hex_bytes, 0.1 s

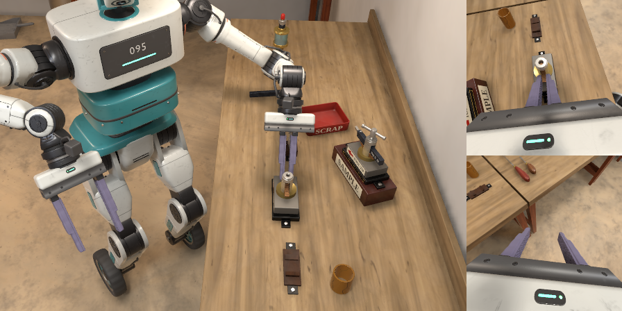R -273 805 607, 36 81 -47, -80 0 -61, 75. L 148 912 887, -3 81 -58, -100 0 5, 11. Base. Camera 979, 1 69 73, 100 -1 0

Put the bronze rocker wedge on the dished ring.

800800800800800800693800800800800800800CB9800800800
